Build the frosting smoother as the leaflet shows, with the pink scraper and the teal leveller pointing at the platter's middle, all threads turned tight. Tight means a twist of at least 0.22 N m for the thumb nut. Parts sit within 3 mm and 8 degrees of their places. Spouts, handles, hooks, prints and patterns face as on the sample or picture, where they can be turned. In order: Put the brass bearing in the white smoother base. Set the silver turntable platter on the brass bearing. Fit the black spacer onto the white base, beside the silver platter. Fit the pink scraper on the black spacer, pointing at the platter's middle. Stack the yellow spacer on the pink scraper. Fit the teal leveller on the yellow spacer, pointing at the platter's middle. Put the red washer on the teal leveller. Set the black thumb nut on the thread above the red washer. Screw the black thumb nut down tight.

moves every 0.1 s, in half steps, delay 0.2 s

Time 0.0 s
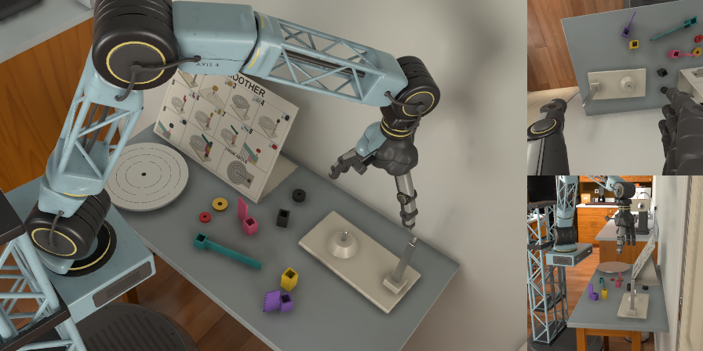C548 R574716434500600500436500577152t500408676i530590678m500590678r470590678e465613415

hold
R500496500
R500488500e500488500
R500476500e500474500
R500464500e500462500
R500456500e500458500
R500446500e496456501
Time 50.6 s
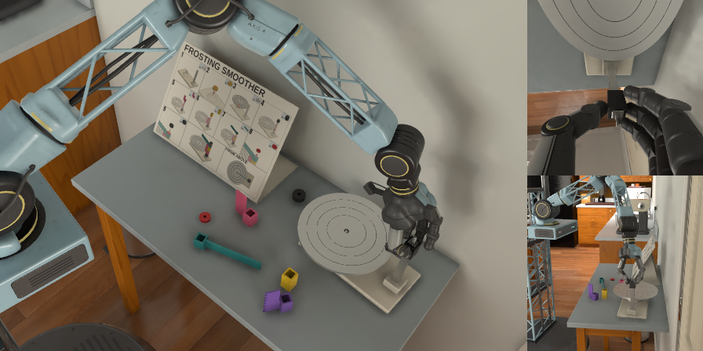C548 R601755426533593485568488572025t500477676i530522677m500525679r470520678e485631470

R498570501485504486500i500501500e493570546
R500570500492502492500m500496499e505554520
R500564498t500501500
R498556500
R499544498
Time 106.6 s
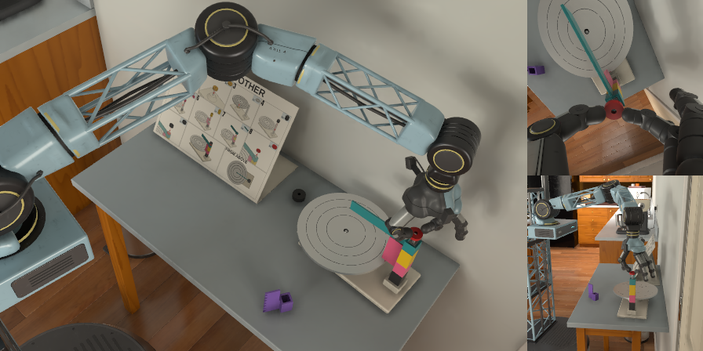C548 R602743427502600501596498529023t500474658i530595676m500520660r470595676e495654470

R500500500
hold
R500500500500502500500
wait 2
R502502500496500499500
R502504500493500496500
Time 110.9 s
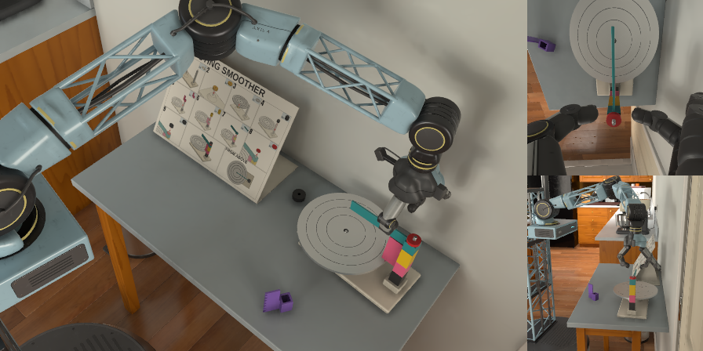C548 R594740436502600497571500571049t500463659i530619662m500535661r470624658e486648478

R477498525501462502500i500507494
R477498525501462502500
R477500527501462502500
R479500526503462503500
R479498526503462503500
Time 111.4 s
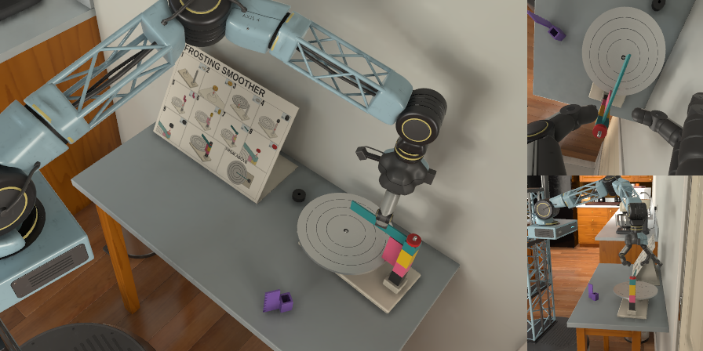C548 R587740442500600499541501591049t500463659i530621660m500535661r470623659e482643481

R477498525501462502500
R477498525501462502500
R479498528501462502500
R479498526503462503500
R479500526503462503500
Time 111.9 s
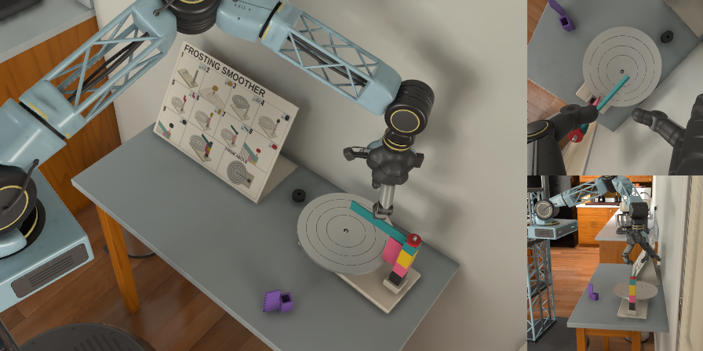C548 R582740450498600501505499600049t500463659i530624658m500535661r470623659e477638483

R479498526503462503500
R479498528504462501500
R479500528504462501500
R479502526502462500500
R479502526504462501500
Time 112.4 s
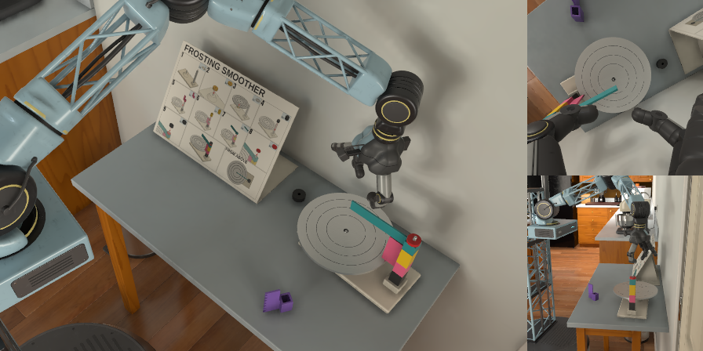C548 R576740457496600503469496595049t500463659i530624658m500535661r470623659e473633484

R477504527504462501500e489478495
R477506525504462501500
R479510528504462501500
R479514528504462501500
R479520526504462501500
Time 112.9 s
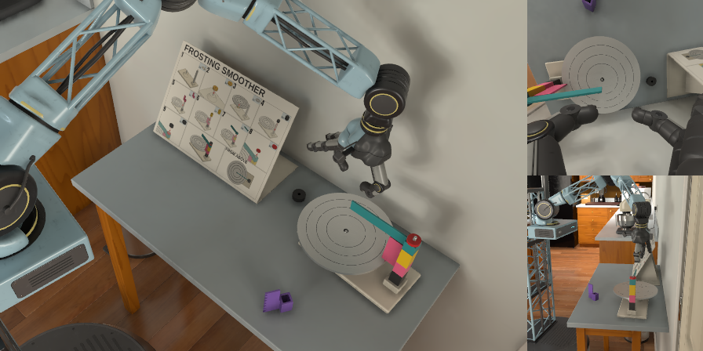C548 R570741464495600504438494578049t500463659i530624658m500535661r470623659e469627484

R479524526504462501500
R479530526506462501500
R479536528506462499500
R479540526506462499500
R477542527506462499500
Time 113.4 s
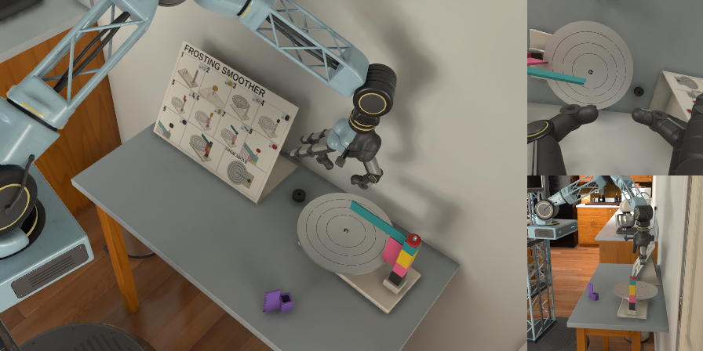C548 R564747472492600505414490550049t500463659i530624658m500535661r470623659e468626485

R479544526504464499500
R479544526504464499500
R477544527506462499500
R477544525506462499500
R479544526506462499500
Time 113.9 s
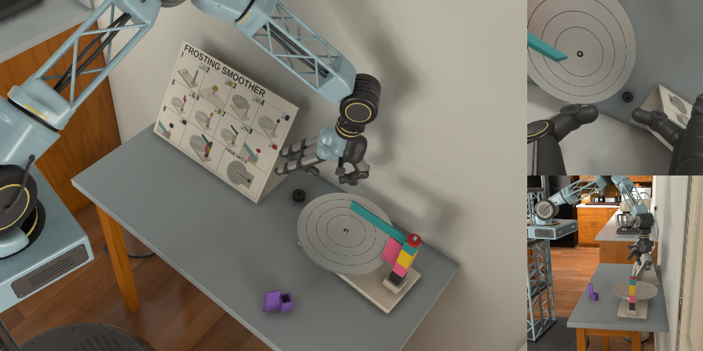C548 R559758479490599507402489516049t500463659i530624658m500535661r470623659e468628486

R479544528506462499500
R479544526506462499500
R477542525507462498500
R479544526507464498500
R477544527507464498500
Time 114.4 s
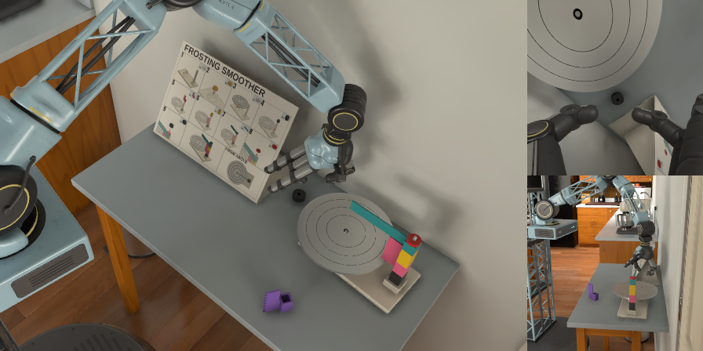C548 R553771486488599508403490480049t500463659i530624658m500535661r470623659e470631486

R479544526507464498500
R480542522506466499500
R483540520506470499500
R487534517506476499500
R491526512504484499500
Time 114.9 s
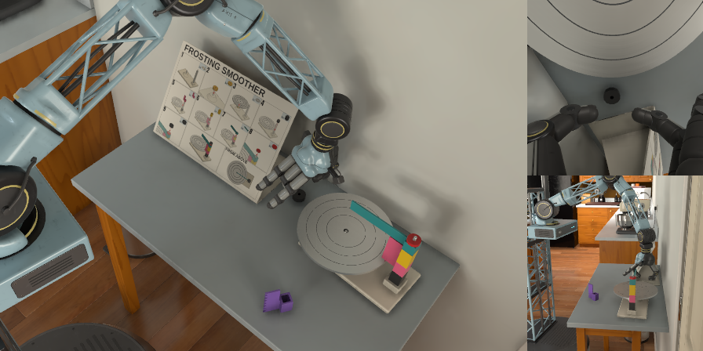C548 R547782493486599510415493447049t500463659i530624658m500535661r470623659e472635487

R495514505502492500500
R498504501500498500500
hold
hold
R500500498
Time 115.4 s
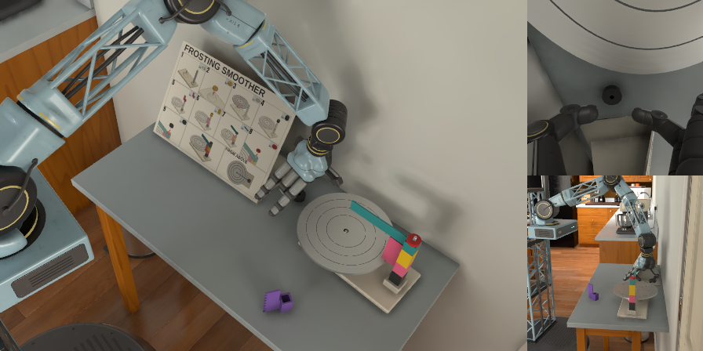C548 R545788496485598510423495436049t500463659i530624658m500535661r470623659e474638487

hold
R500500498
hold
hold
R498504500500498500500
R498508501
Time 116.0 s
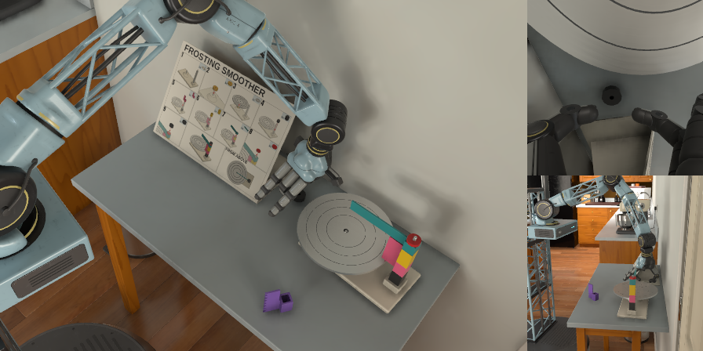C548 R545788496485598510423495437049t500463659i530624658m500535661r470623659e474638487

R500508502
hold
hold
hold
hold
hold
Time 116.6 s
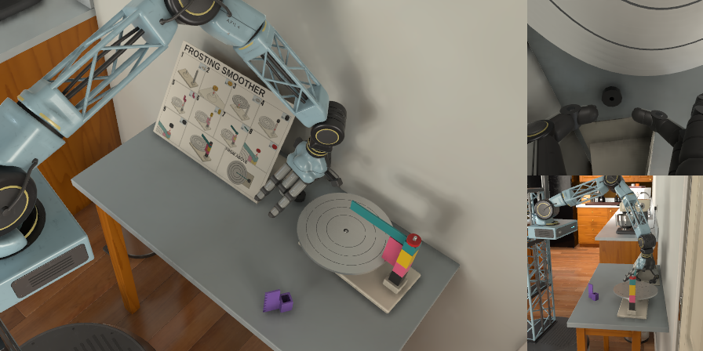C548 R545790496485598510423495436049t500463659i530624658m500535661r470623659e474639487

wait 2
R501508502
R501518502
R503532503
R506540501
R504540501
R502532500e514518495
R498522501
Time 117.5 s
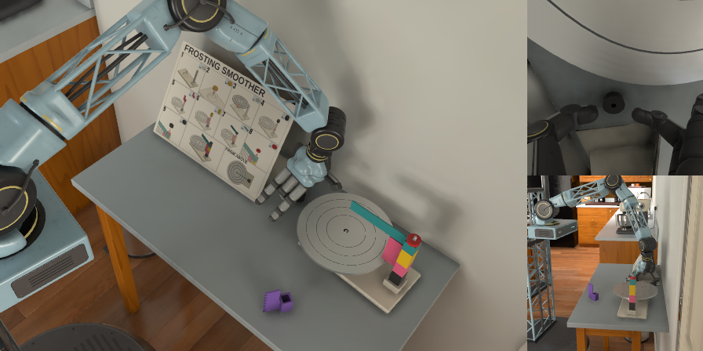C548 R546796496485598510423495436049t500463659i530624658m500535661r470623659e476644487

R500510500
R500504500
hold
hold
Rt500501499m500499499r500502498
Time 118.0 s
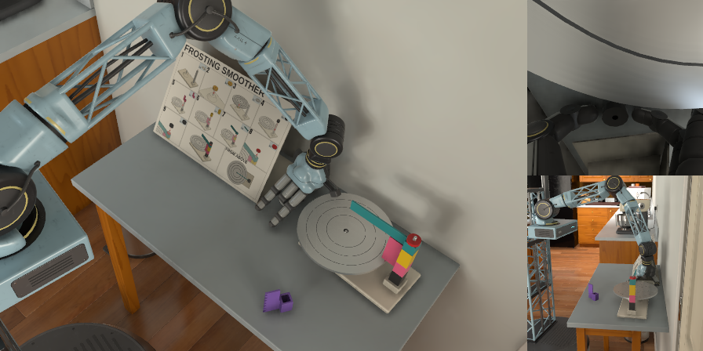C548 R546801497485598510423495436049t500463659i530624658m500535661r470623659e478647487

Rt500505499m500495499
hold
Rm500496499
Rm500496499
Rt500504500m500494500
Rt500506500m500495500
Rt500505500m500495500
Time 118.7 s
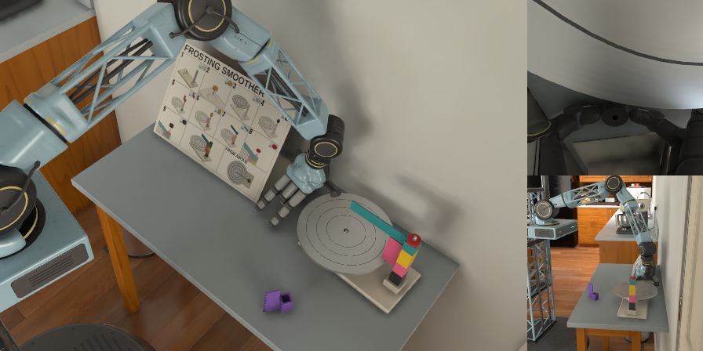C548 R546801497485598510423495436040t500467658i530624658m500530660r470622659e478647487

Rt500500499m500498499
Rt500501498i500499501m500495497r500501499
Rt500503498i500495504m500491496r500496503
Rt500505498i500491507m500491496r500492506
Ri500491507m500491497r500491507
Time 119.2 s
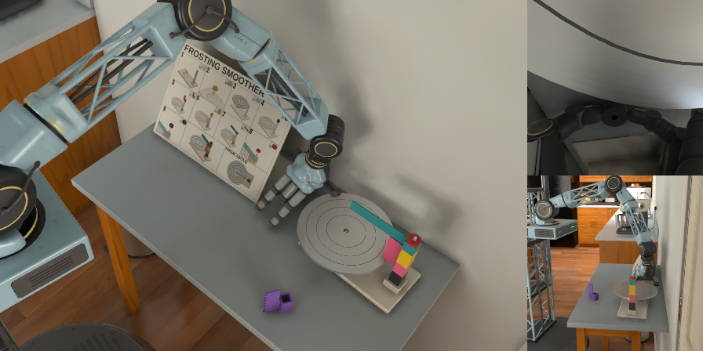C548 R546801497485598510423495436034t500469658i530623658m500527660r470621660e478647487

R500498500t500506498i500492506r500494504
R500496500i500492505r500498501
R500490500i500492505
R498484500i500492505r500502499
R499470498500498500500i500492505
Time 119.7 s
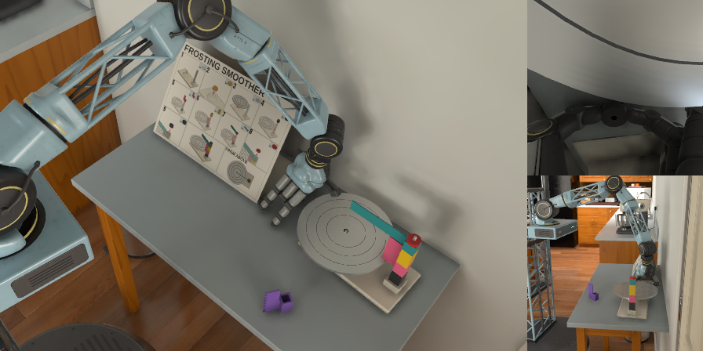C548 R546800497485598510423495436032t500470658i530611667m500525659r470605672e478647487

R499456494500496500500i500492505
R503438488500496500500i500492504
R508424485500494500500
R515414479500490500500
R521410472500486500500i500496501
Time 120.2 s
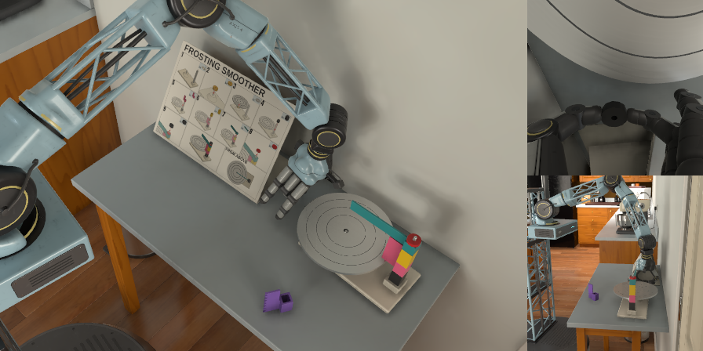C548 R546789495486598510425496434032t500470658i530599674m500525659r470607671e476640486

R530410462500480498500
R538414456499476498500
R544420447498472500500
R549426442498470500500
R552428439500468500500
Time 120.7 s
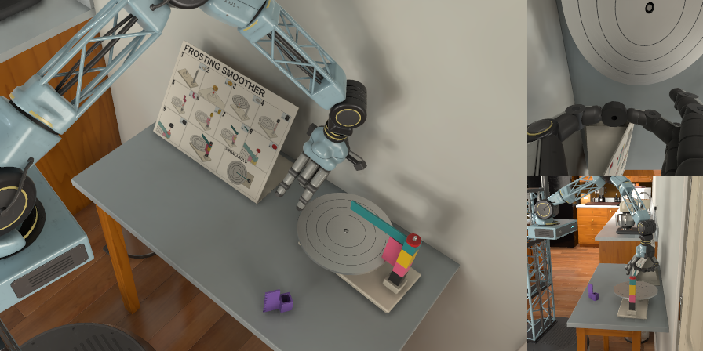C548 R554765485486599507437497422032t500470658i530594676m500525659r470607671e473626480

R552430439500468500500
R555436437499468498500
R555442435499466498500
R556452433500466500500
R558460432500464500500e531516473
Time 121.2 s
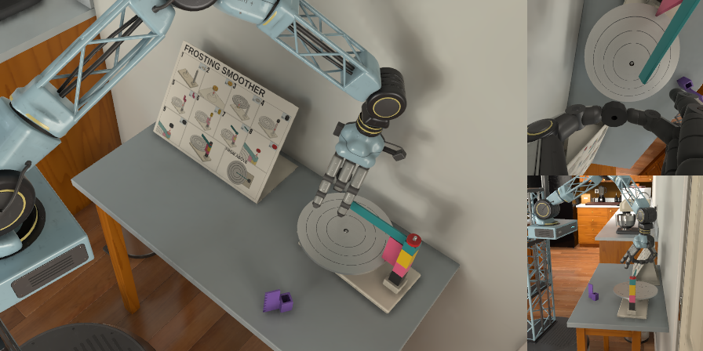C548 R568747468486599502464497407032t500470658i530594676m500525659r470607671e478619469

R561470429500464500500e532532487
R559478430498464501500e534538486
R561486428498462501500e542536473
R561492427500462502500e541544475
R559498428500464500500e542544471
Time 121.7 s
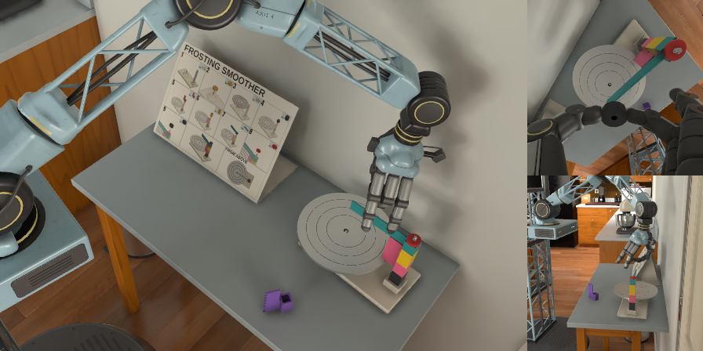C548 R583738450485599496497496400032t500470658i530594676m500525659r470607671e486624462

R556504433500466500500e540548471
R550510440500470502500e537550474
R541518450500474502500e533544475
R529520464500480500500
R521518474500488500500
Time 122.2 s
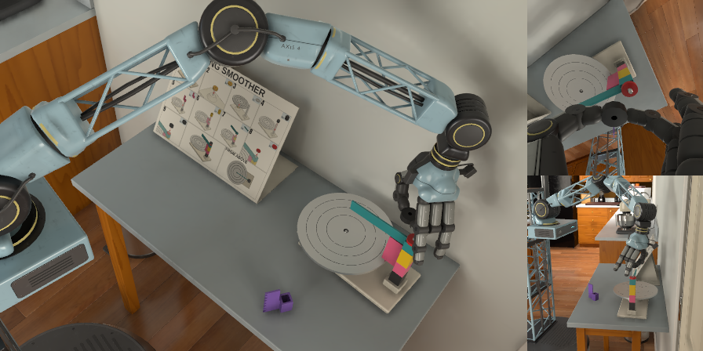C548 R598738431485598491529496404032t500470658i530594676m500525659r470607671e498637454

R512514486500494500500
R505512495
hold
R498500501499500498500
hold
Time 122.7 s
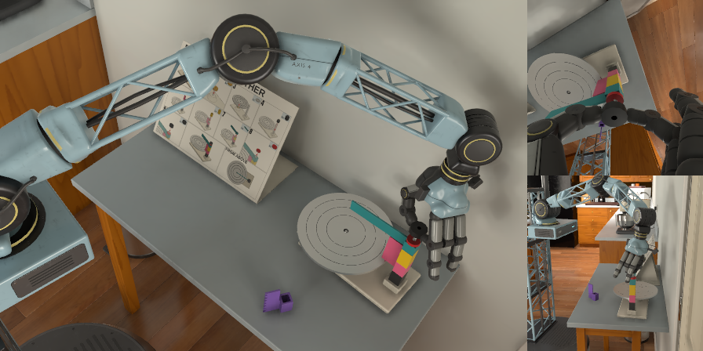C548 R602742427485598490537496407032t500470658i530594676m500525659r470607671e502643449

hold
R500500498
hold
hold
hold
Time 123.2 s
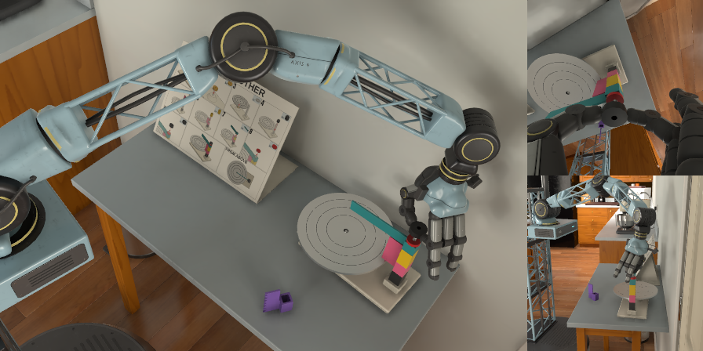C548 R602742427486598489537495407032t500470658i530594676m500525659r470607671e502642450

R500502500
R500506498501500502500
R500510498
R502512499501500502500
R500512500
R500512500
R500510500
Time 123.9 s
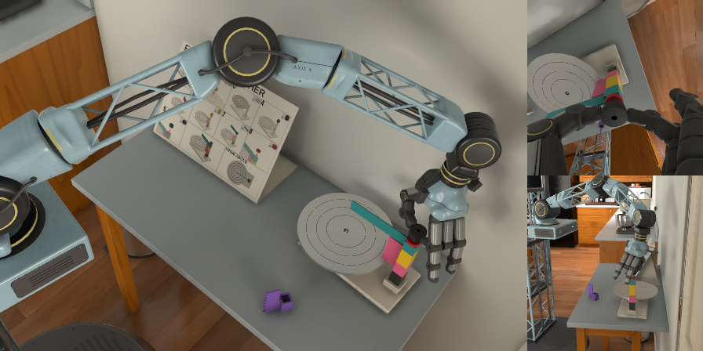C548 R602744426484598490537497407032t500470658i530594676m500525659r470607671e503644449

R500506500
hold
hold
hold
R500502502499514496500
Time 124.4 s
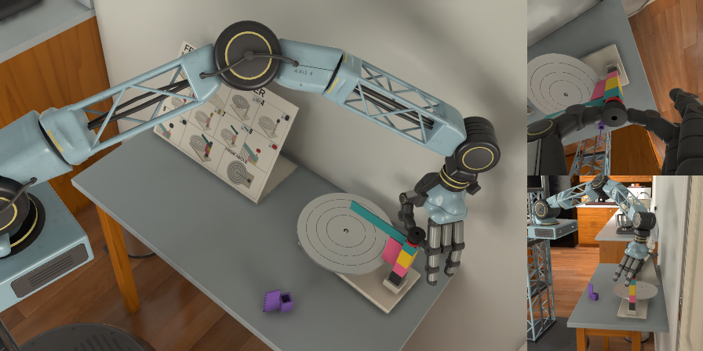C548 R602747426484598490537497407032t500470658i530594676m500526659r470607671e504646449

R500502502498534491500
R498502501494558490500
R498502501490576491500
R500502502487584493500e496524526
R499502504487586493500
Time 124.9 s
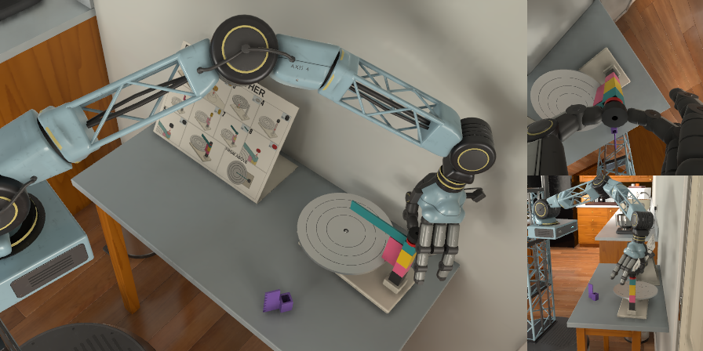C548 R602747426487599492506493400032t500471657i530594676m500526660r470607671e502645451

R499502504489586493500
R499502504489586493500
R499502504487586493500
R499502504487586493500
R499502504489586493500
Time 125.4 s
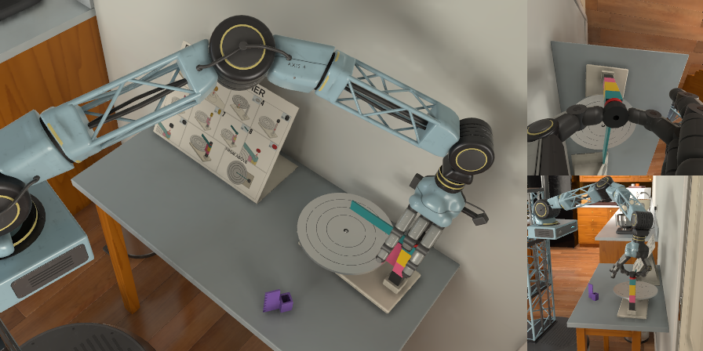C548 R602747426487599493432486428032t500472656i530594676m500527660r470607671e501650456

R501502504489586495500
R501502506489582495500
R501502506489572495500
R501502506493552496500
R501502504496524499500
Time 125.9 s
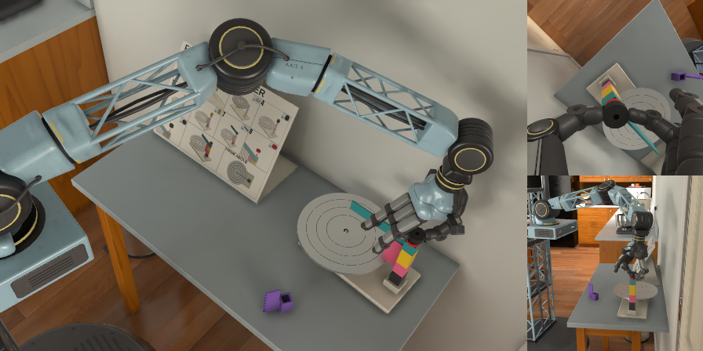C548 R602747427488599493401488498032t500472656i530594676m500527661r470607671e501654460

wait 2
Rt500503500m500492496
Rt500498506i500500501m500498504r500498501
Rt500476519i500498501m500520517r500494503
Rt500451522i500497502m500547520r500488506
R500504500t500446515i500496502m500559512r500493503
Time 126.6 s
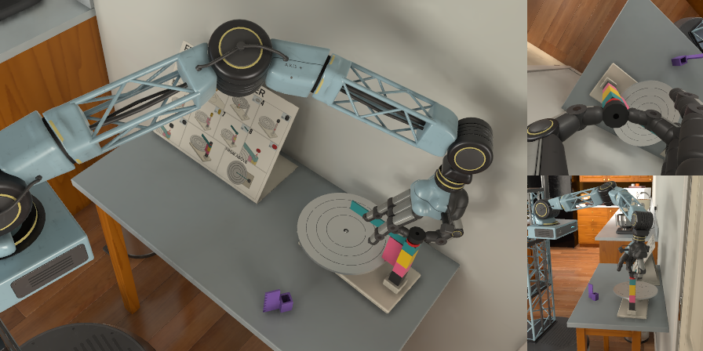C548 R602747427488599493402489515032t500471657i530595676m500527661r470607671e501656461

R500500498500500500500t500458504m500545502
Rt500476497r500501498
Rt500487496m500508498r500502498
Rt500493498r500503498
R498498500500498500500t500499499i500498500m500499500r500501497
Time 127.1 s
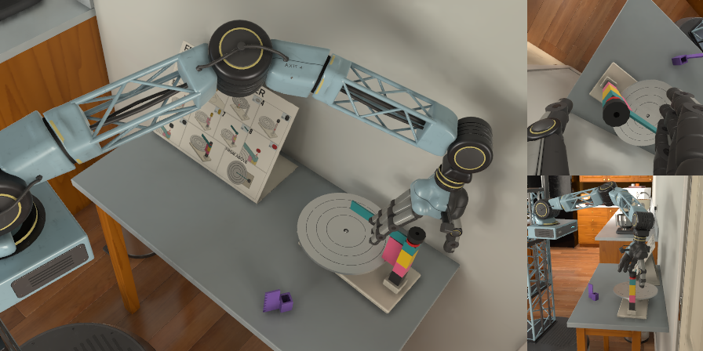C548 R603747428488599492402489515150t500414678i530591678m500588679r470590680e501656461

R498494500503488497500t500504500i500495500m500495500r500498497
R500490500507478496500t500509500i500492500m500491500r500494497
R499488498508470494500t500510499i500490499m500490499r500493497
R500488498508464494500t500510499i500489499m500490499r500493498
R498488500508464494500t500509500i500489500m500490500r500492499
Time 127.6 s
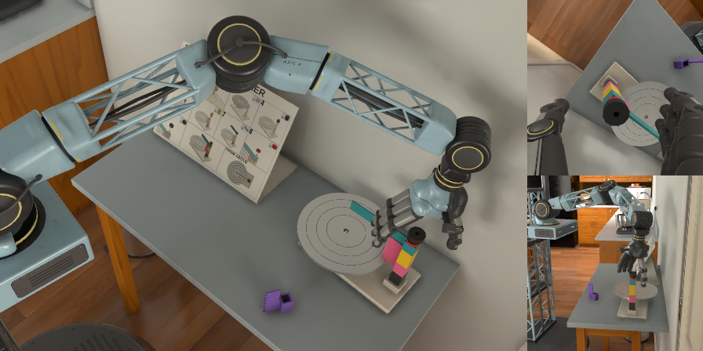C548 R602746427490599494401490506148t500413677i530585679m500585679r470584680e500654461

R499488498508460494500t500507500i500490500m500489500r500491500
R499492498505444497500t500506500i500489500m500489500r500490500
R499496498504426501500t500506500i500489500m500488500r500489500
R502496500504418501500t500507500i500488500m500488500r500488500
R500496500504416501500t500507499i500488500m500488500r500488500
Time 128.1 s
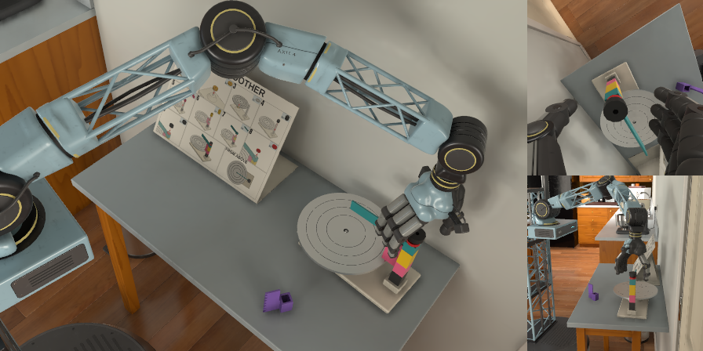C548 R602743427496600498406496467119t500426676i530569678m500568678r470571678e498646461

R498498500504416501500t500508499i500488500m500488500r500488500
R500498500504414501500t500509499i500488500m500488500r500488500
R500498498502412500500t500509500i500488500m500488500r500488500
R500496500502412500500t500510500i500488500m500488500r500488500
R500496500504414501500t500511500i500488500m500488500r500488500
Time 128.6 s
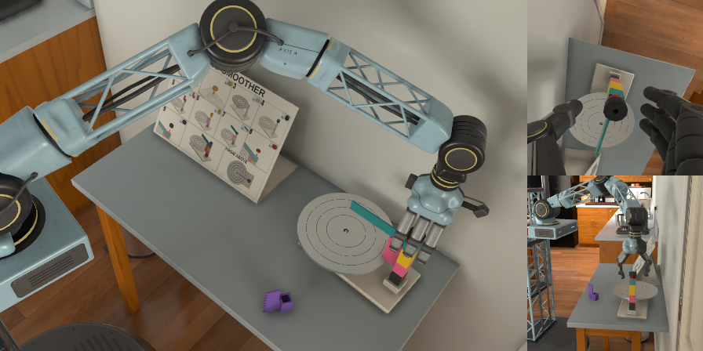C548 R602743427497600498458497409092t500435676i530552678m500551678r470553678e498641457

R500498500504414501500t500511500i500489500m500490500r500488500
R500498498504412501500t500511500i500495500m500495500r500495500
R500498500504412501500t500511500i500496500m500496500r500495500
R500498500502412500500t500512500m500498500r500497500
R500498500502414500500t500512500
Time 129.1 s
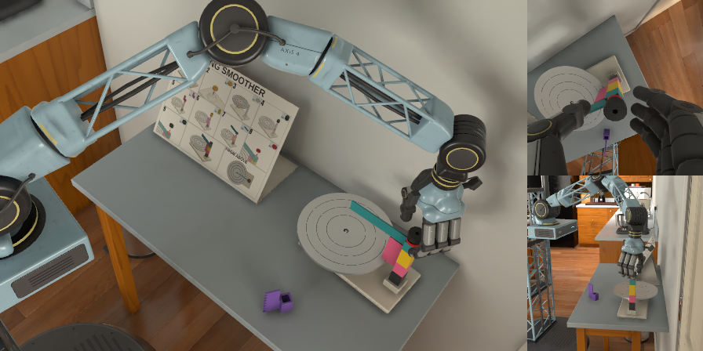C548 R603742427497600498538499407063t500449676i530536678m500536678r470537678e498635452

R500498500504422501500t500504499i500496499m500497499r500496499
R500498498504436501500t500501500i500499500m500499500r500499500
R500498498502462500500t500501500m500501500
R500498502500486500500t500503500i500499500m500499500r500499500
Rt500509498i500496499m500496499r500496499
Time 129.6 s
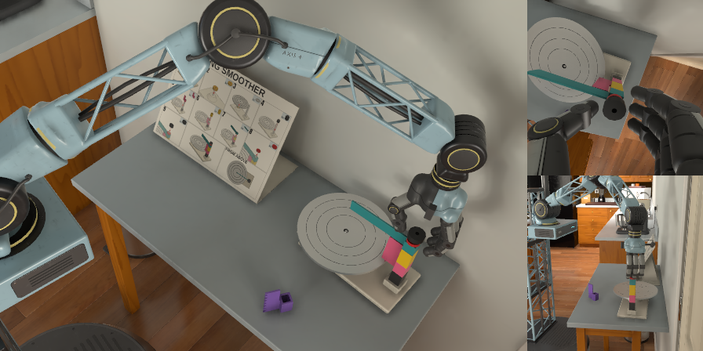C548 R603742426498600499590502457049t500460675i530533678m500533678r470533678e498631446

Rt500502500i500501500m500501500r500501500
Rt500502500i500501500m500500501r500499500
Rt500498501i500503501m500503501r500502501
R499500498500502498500t500502501i500497501m500497501r500497501
R497500495503504497500t500506501i500493500m500493500r500493500
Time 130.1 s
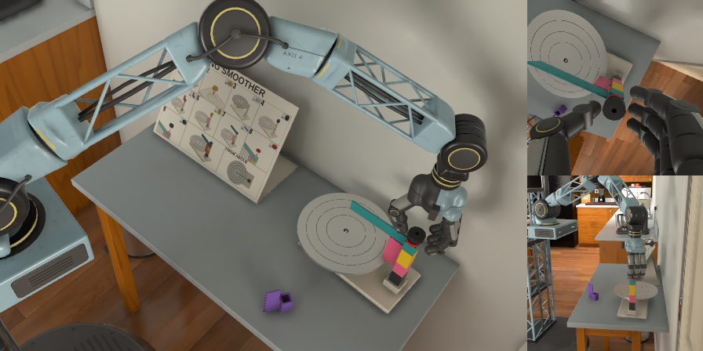C548 R603742427498600499593502463045t500465675i530532678m500533678r470533678e498630445

R497498495503508497500t500509501i500489500m500489500r500490500
R499498498500516498500t500510500i500494500m500494500r500494500
R500500500500532498500t500502500i500495500m500499500r500495500
R500502500500550500500t500505498i500499499m500497498r500499499
R502500500500566500500t500512496i500496498m500492497r500496498
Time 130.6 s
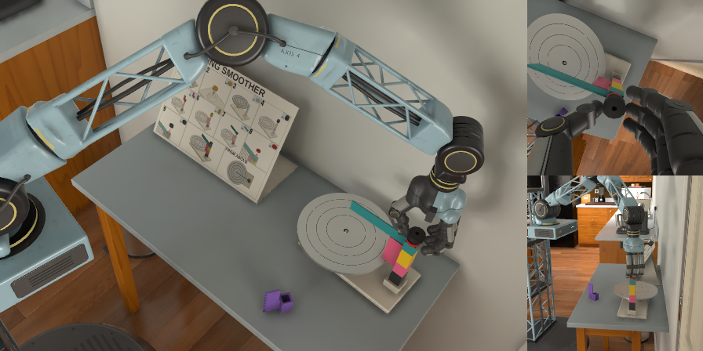C548 R602742426500600500590500457034t500469677i530525678m500527679r470525678e498629445

R501502502500578500500t500519493i500493497m500489496r500493497
R500500500498586500500i500494498m500491498
R502500499498588500500t500518494i500495499m500489497r500494499
R503500497500590500500m500488497r500497500
R503500497500590500500t500515495r500499500
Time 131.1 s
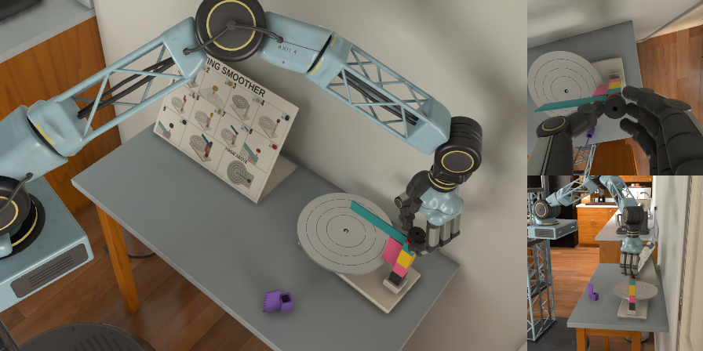C548 R602742426500600500548500412032t500472675i530519676m500527678r470519676e497632451

R503500497500588500500
R503500495500588500500t500514496i500501500m500488497r500501500
R501500494500590500500t500513496
R501500494498590500500r500501500
R501500494498588500500t500512496m500489497r500501500e501528523
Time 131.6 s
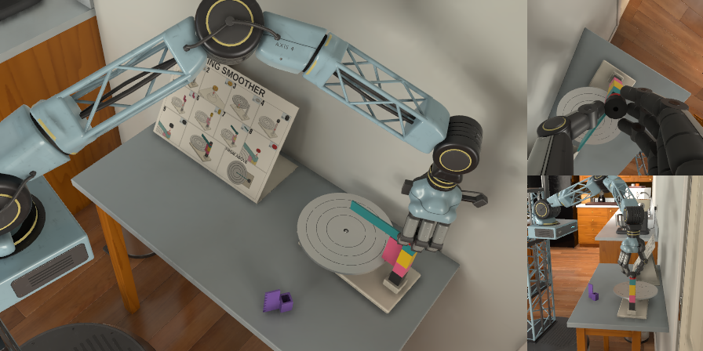C548 R602742427500600500469500405032t500472675i530516675m500528678r470516676e496637457

R499500494500588500500
R500500494500588500500
R499500494500588502500
R499500494500586502500t500513496
R498500493500586500500
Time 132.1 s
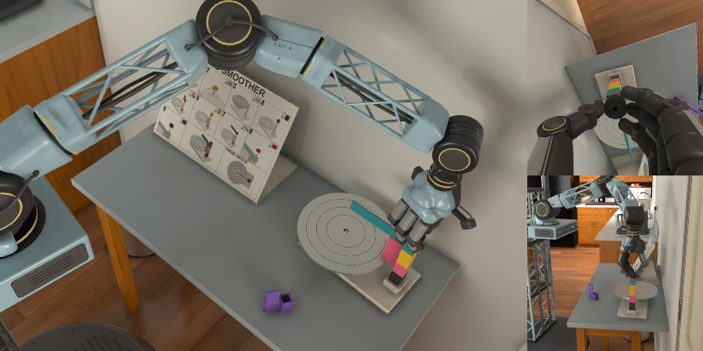C548 R602742427500600500409500458032t500472676i530517676m500527678r470517676e496643462

R497500495498586500500
R497500495498584500500
R497500495500584500500
R495500495500586500500
R497500497500586502500
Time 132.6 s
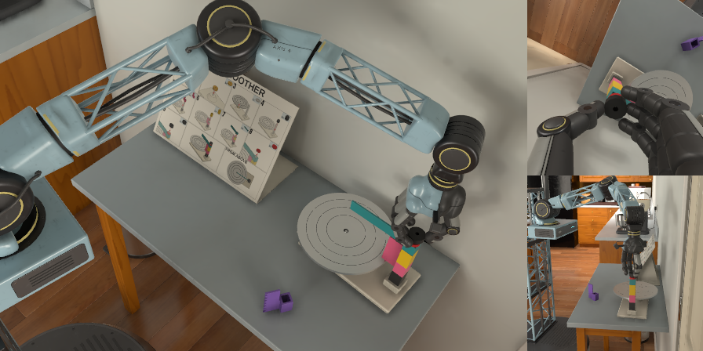C548 R603742427500600500406500535032t500472676i530517676m500528678r470517676e496649466

R497500497500586502500
R497500497500586500500
R496500499500584500500
R496500501500584502500
R496500501500586502500
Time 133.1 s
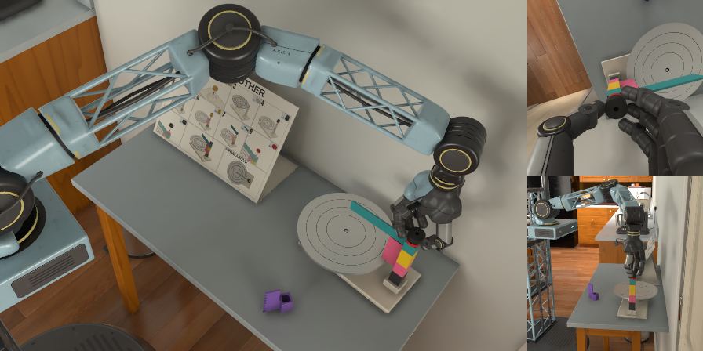C548 R603742426500600500459500591032t500473675i530517676m500528678r470517676e496653468

R496500501500586500500
R498500501500584500500t500511496i500501500m500487497
R498500501500584502500
R498502501500584502500
R500500502500586500500
